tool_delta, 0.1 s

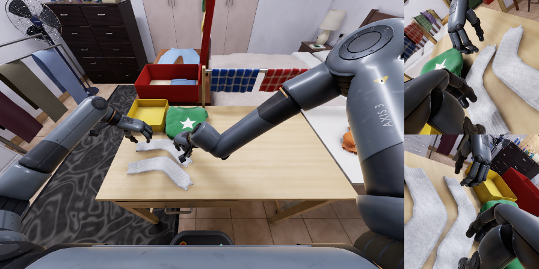R -80 515 335, -2 100 2, -68 -2 73, 37, tips 17 22 123, 26 73 125, 6 77 124, -15 76 121. L -286 518 401, 4 100 1, -99 4 -14, 39, tips 17 -19 124, 26 -75 125, 6 -75 125, -15 -75 121. Base. Head 0 50. Camera 1349, 0 77 64, 100 0 0

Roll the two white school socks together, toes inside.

R503502502500500503494t500502500i500500500m500498500r500500500 L499500502500500500501t500499500i500500500m500500500r500500500 B500500500
